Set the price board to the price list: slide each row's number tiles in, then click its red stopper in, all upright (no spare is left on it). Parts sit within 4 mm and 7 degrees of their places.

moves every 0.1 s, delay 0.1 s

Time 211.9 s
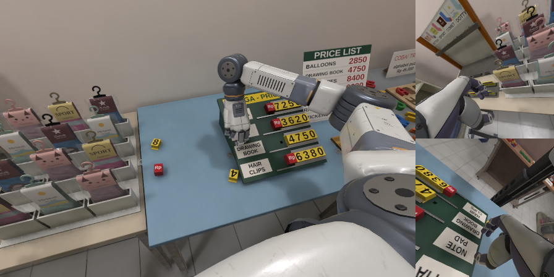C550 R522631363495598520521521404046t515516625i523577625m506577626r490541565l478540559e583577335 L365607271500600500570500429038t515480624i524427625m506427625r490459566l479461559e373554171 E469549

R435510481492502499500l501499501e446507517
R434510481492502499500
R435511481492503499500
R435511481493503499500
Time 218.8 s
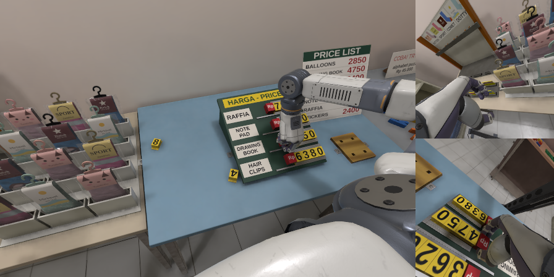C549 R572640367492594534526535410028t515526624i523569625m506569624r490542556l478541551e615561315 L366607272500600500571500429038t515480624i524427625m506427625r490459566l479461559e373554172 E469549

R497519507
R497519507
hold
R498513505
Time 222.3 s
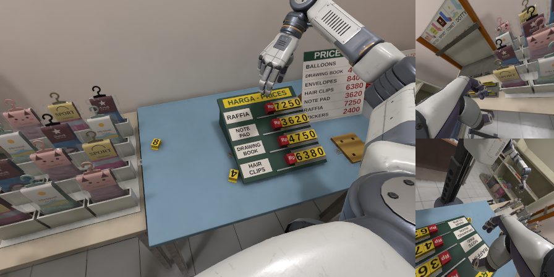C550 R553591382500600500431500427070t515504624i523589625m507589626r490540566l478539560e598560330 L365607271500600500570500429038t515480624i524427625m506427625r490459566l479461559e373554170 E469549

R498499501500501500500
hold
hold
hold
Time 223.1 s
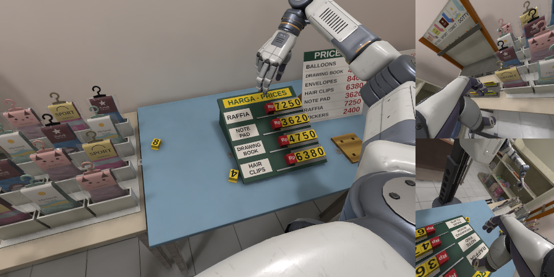C550 R553591382500600500431500428070t515504624i523589625m507589626r490540566l478539560e597560330 L365603268500600500575500434066t515493624i524412625m506412625r490459566l479461559e374553169 E469549

L500498471500469500500
L499506473500468500500
L499511481500475500500
L499512489500485500500
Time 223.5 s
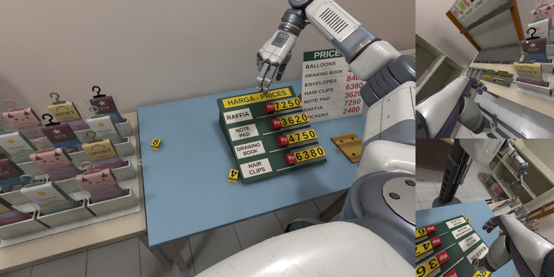C550 R553591382500600500431500428070t515504624i523589625m507589626r490540566l478539560e597560331 L365604259500600500594500465070t515495624i524411625m506411625r490459566l479461559e375552167 E469549

L500508495
hold
hold
hold
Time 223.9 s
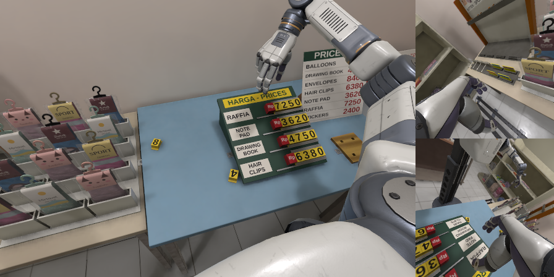C550 R553591382500600500431500428070t515504624i523589625m507589626r490540566l478539560e597560331 L365606257500600501596501474070t515495624i524411625m506411625r490459566l479461559e375552167 E469549

hold
hold
hold
hold
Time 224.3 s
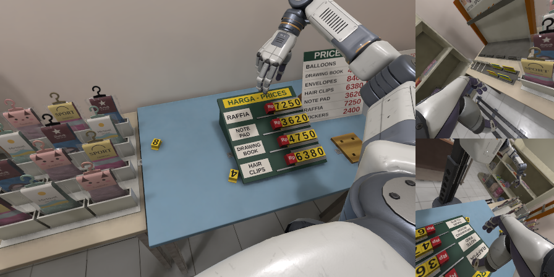C550 R553591382500600500431500428070t515504624i523589625m507589626r490540566l478539560e597560331 L365606257500600500596500473070t515495624i524411625m506411625r490459566l479461559e375552167 E469549

hold
hold
hold
hold
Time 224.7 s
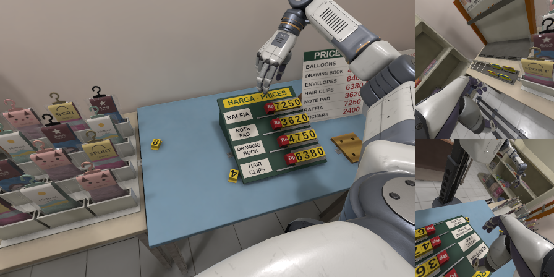C550 R553591382500600500431500428070t515504624i523589625m507589626r490540566l478539560e597560331 L365606257500600500596500473070t515495624i524411625m506411625r490459566l479461559e375552167 E469549

done
